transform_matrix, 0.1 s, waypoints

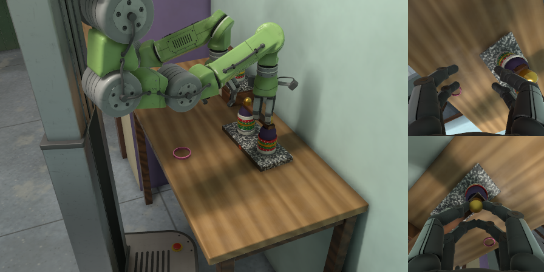R 445 30 947, 0 0 -100, -34 -94 0, 17, tips 18 -16 145, 18 17 145, -18 5 141, -18 -4 141. L 320 167 940, 0 0 -100, 95 -30 0, 65, tips 18 41 146, 18 -40 146, -18 -41 147, -18 40 147. Base. Camera 202 -999 1617, 5 82 -58, 100 -7 -2
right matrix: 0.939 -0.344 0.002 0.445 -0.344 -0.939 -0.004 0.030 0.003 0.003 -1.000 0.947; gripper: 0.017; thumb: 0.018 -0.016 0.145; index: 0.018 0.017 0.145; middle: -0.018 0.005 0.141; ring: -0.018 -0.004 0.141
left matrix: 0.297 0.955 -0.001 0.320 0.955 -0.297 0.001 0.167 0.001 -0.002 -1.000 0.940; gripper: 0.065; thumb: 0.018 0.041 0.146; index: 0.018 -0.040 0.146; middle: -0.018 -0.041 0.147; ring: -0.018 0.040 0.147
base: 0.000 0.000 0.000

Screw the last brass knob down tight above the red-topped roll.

right matrix: 0.813 -0.583 0.001 0.447 -0.583 -0.813 0.003 0.035 -0.001 -0.003 -1.000 0.949; gripper: 0.004; thumb: 0.018 0.015 0.128; index: 0.018 -0.026 0.118; middle: -0.018 -0.024 0.121; ring: -0.018 0.024 0.121
left matrix: 0.306 0.952 -0.006 0.320 0.952 -0.306 -0.007 0.166 -0.008 -0.003 -1.000 0.940; gripper: 0.066; index: 0.018 -0.041 0.146; middle: -0.018 -0.040 0.147; ring: -0.018 0.040 0.146
